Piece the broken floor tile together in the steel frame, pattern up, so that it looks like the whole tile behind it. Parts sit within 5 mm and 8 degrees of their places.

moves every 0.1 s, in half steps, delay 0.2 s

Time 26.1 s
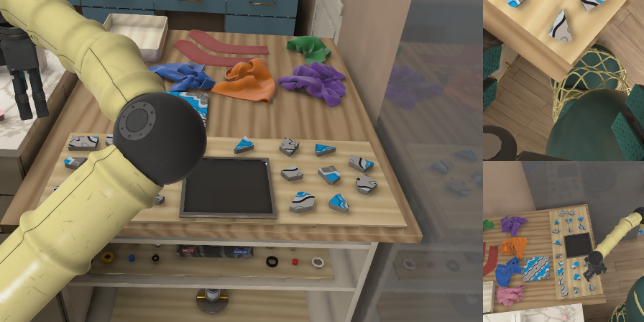C537 R401628460499600500541501409112e480584370

hold
B500500496
B500500487
B500500475
B500500462
R501500498 B500500451
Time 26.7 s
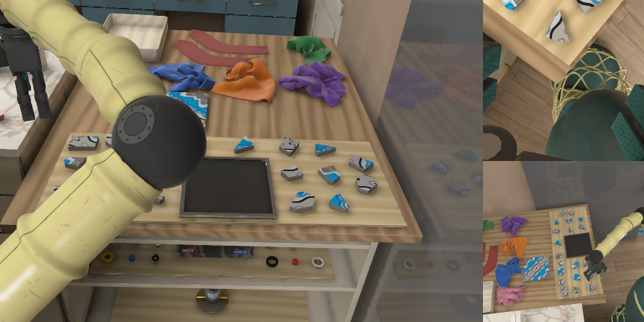C537 R403628458499600500538501408112e480584368

B500500442
R501500498 B500500434
B500500429
B500500426
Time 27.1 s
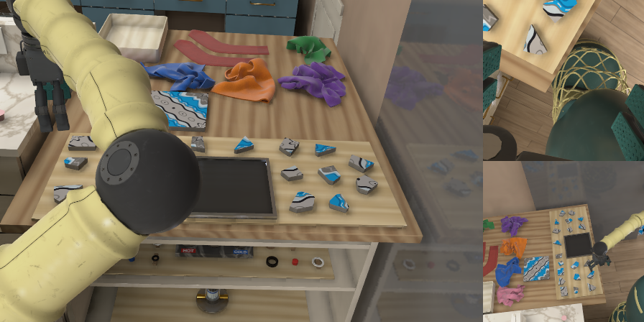C537 R419628449499600500523501403112e480584349

R500498500 B500500425
B500500426
B500500431
B500500437
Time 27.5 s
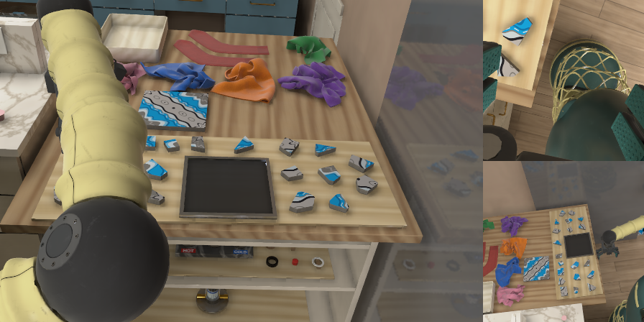C537 R437628431499600501500501400112e474584321

B500500445
B500500455
R499500502 B500500467
B500500479
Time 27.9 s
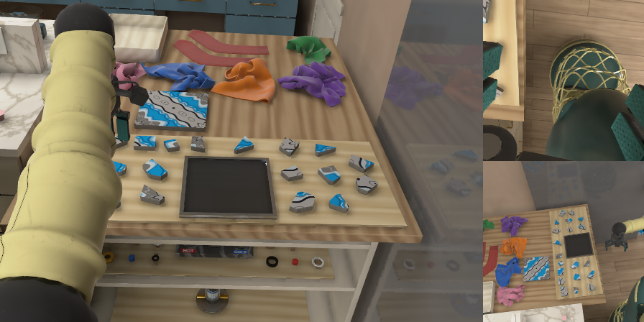C537 R448628414499600501482501402112e464584297

B501500491
R499500502 B506500499
B516500503
B527500504
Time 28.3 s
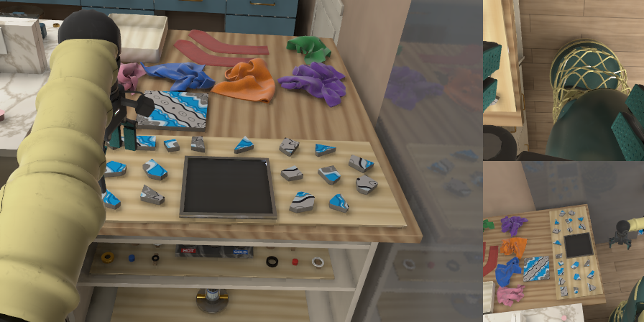C537 R451627409499600501477501403112e459584290

R504502500 B537500505
B547500505
B554500506
B560500507
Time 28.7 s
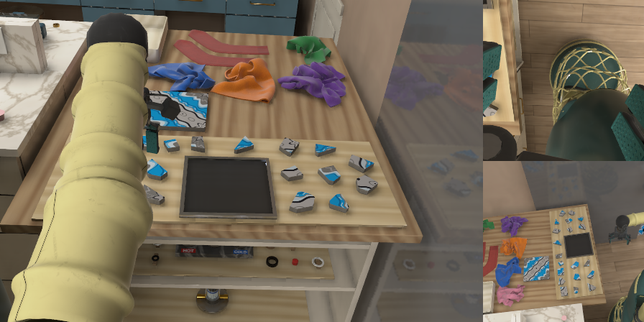C537 R464628407500600501478501402112e471584288

B563501507
B564501508
B563500506
B560500505
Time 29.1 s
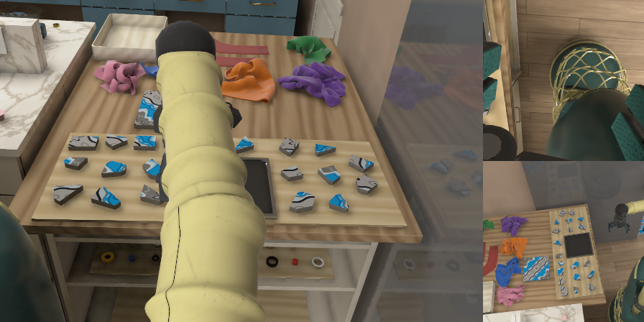C537 R489628403499600501480501402112e497584285

B555500506
B547500505
B538500505
B527500503
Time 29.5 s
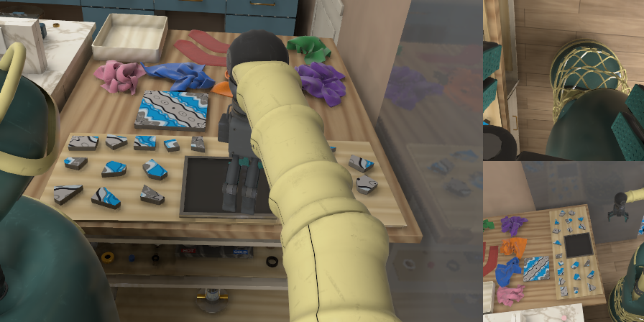C537 R513628400499600501481501402112e524584282

B516500502
B506500502
B500500507
B498500515
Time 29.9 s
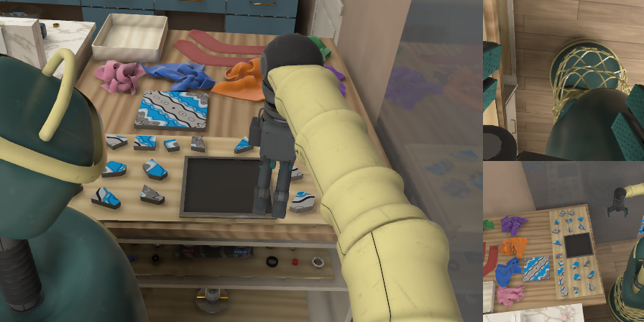C537 R523628399499600501483501402112e537584281

B497500524
B497500533
R499500502 B496500542
R499500502 B495500550
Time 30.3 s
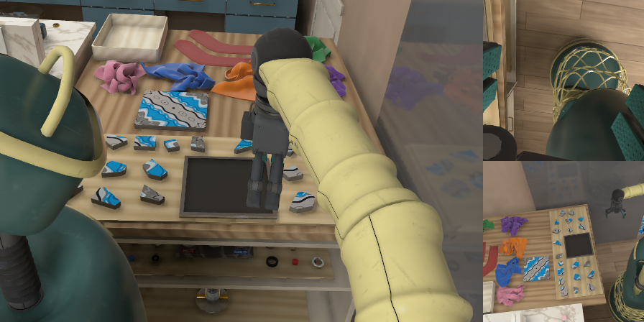C537 R519628405499600501488501401112e540584286

B495500557
B495500563
R499500502 B494500568
B494500573
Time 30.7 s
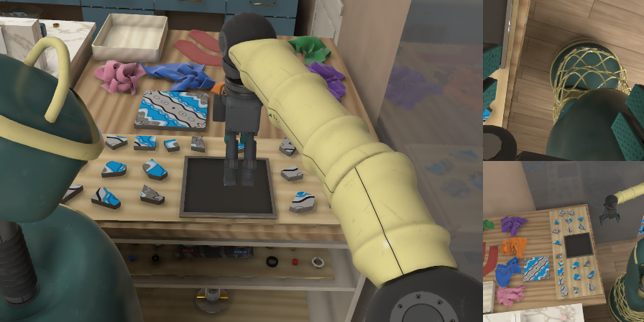C537 R506628419499600501504501400112e545584304

B494500577
B493500579
B493500580
B493500580
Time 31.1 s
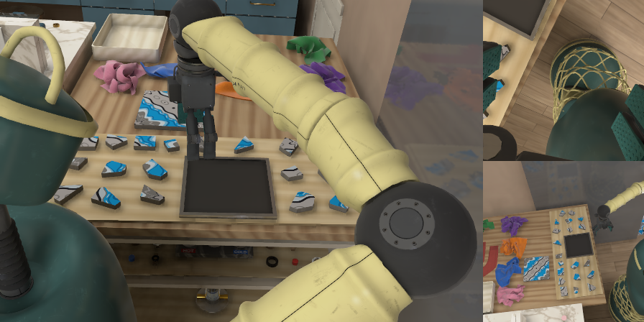C537 R484628436499600500527501404112e549583332

B493500579
B494500578
B494500575
B494500570
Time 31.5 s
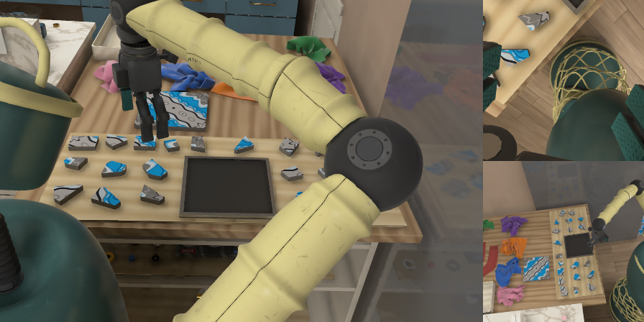C537 R457628447499600500549501413112e545583362

B495500565
B495500559
B495500552
B496500544
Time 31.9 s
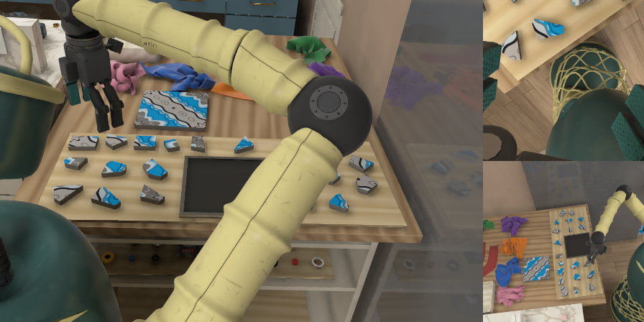C537 R433628452499600500567501425112e536583388

B497500536
R502500501 B498500528
R503500499 B498500518
B499500509
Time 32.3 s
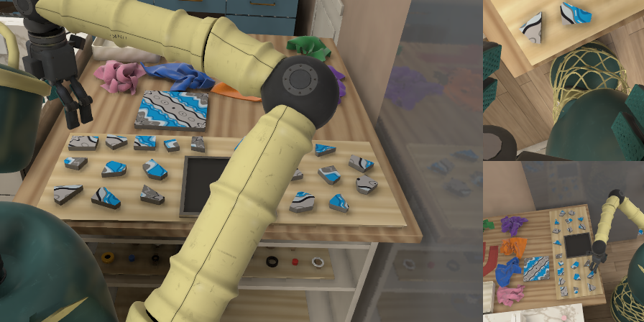C537 R417628452499600500576501435112e527583403

hold
R502500501
hold
hold
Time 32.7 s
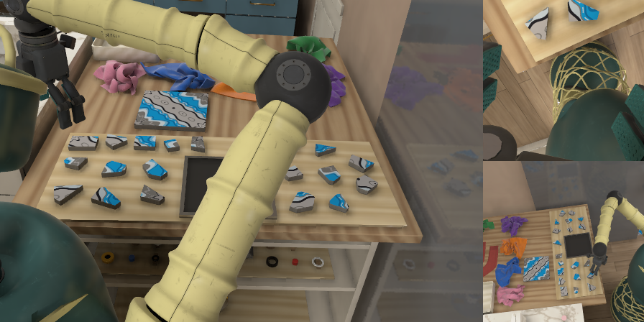C537 R414628452499600500577501437112e525583407

R507510503500508500460 B500500500
R517524506500520500460
R532542511500534500460
R544556514500546500460
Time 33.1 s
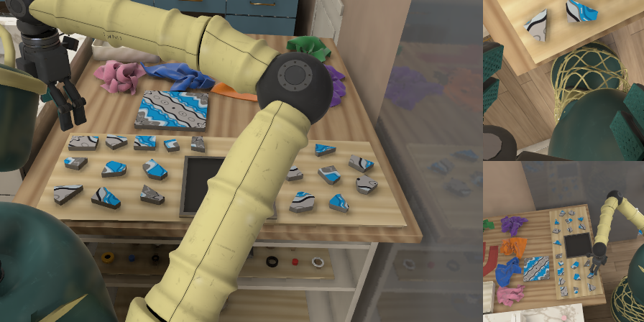C537 R416629452499600500574501433102e526584406

R553572518500556500479
R559580521500562500500
R560582522501566498500
R563582521501566498500
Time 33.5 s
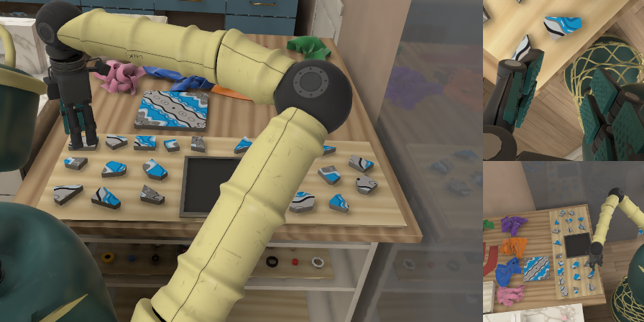C537 R426644455499600500544500410049e532584402

R561582520500566500500
R562582523500566500500
R562582523501566498500
R560580519503564499500
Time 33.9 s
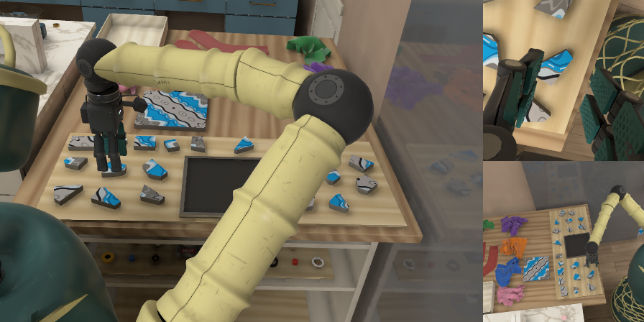C537 R440662460499600499494499400049e539585398

R553570518502558501500
R545558517500548500500
R531542510500534500500
R517526506501520498500
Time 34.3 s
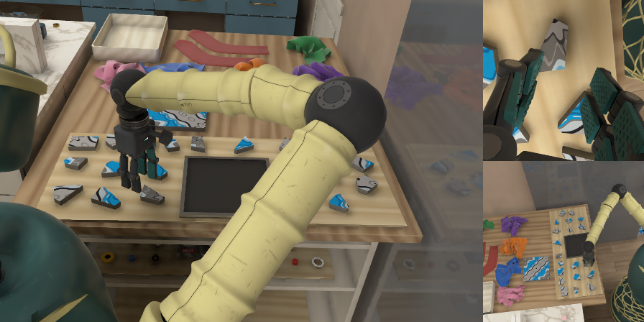C537 R453679464499600499450499414049e543586395

R508512502501508498500
hold
hold
R500498500
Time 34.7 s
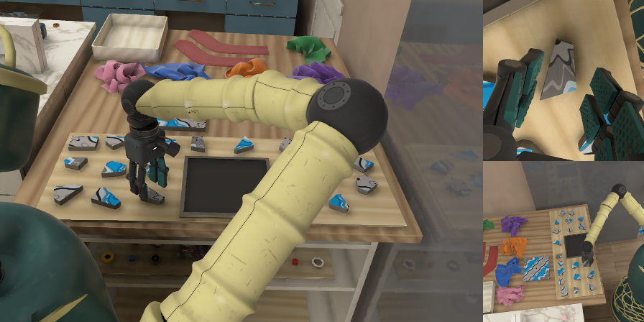C537 R456685465500600499439499421049e544587395

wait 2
R500516500502502501500
R498530499503502504500
R498528499
R500518500
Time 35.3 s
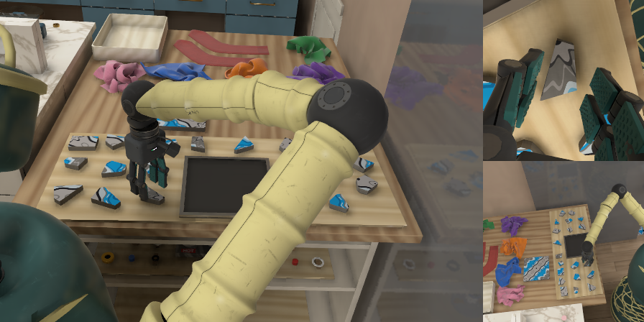C537 R456686465499600500438499421049e544587395

R500508500
R500502500500500500478
hold
hold
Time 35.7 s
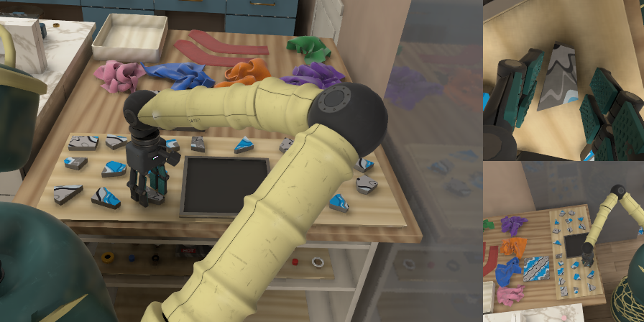C537 R456690465498600500438499421049e545589396

hold
R500498500
R500482500
R503462499
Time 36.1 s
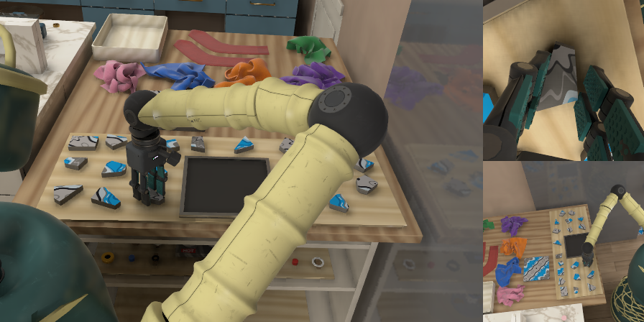C537 R456690465498600500438499421036e545589396

R516458499500506500500
R533464500500512500500
R562478500500522500500
R587492499500530500500
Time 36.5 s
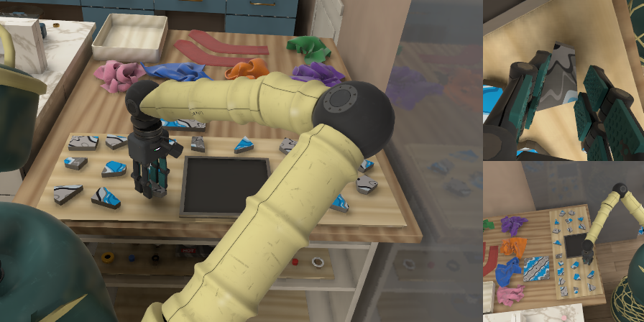C537 R459683465498600501436499423036e546587393

R609498498498538499500
R620498499499544497500
R624498499501544498500
R625498497501544498500
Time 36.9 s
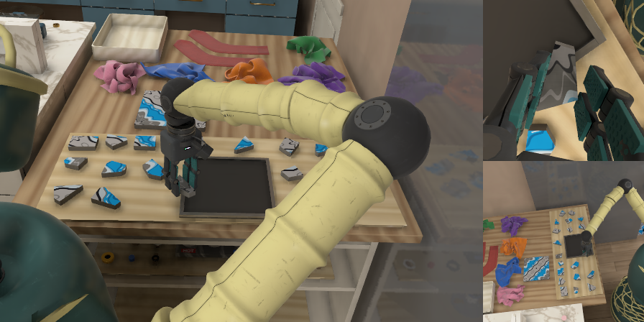C537 R479681465498600500419498442036e555586381

R627500498498546499500
R623500498498544499500
R611498499499538497500
R591500499501532498500
